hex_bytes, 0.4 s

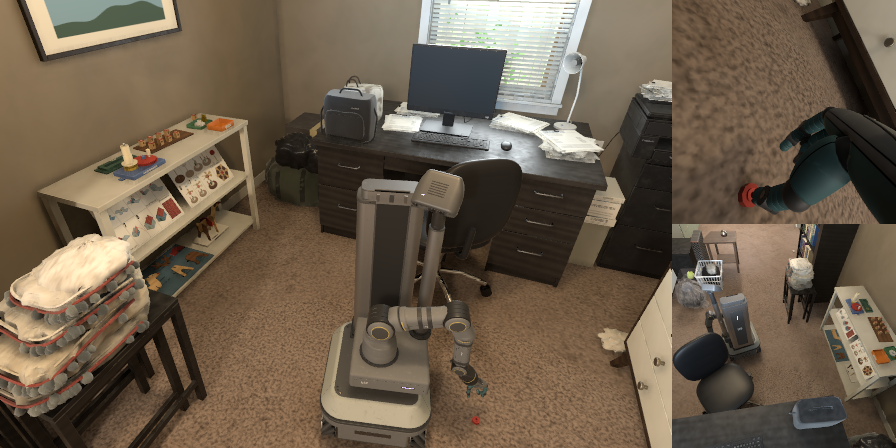R 575 1532 1000, -4 99 -12, 100 5 5, 31, tips 13 10 104, 13 69 105, 5 37 63. Base. Camera 1644, 0 56 83, 100 0 0

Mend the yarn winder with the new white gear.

72D848A497FB44B9229EC800800800800800800800800800800800800
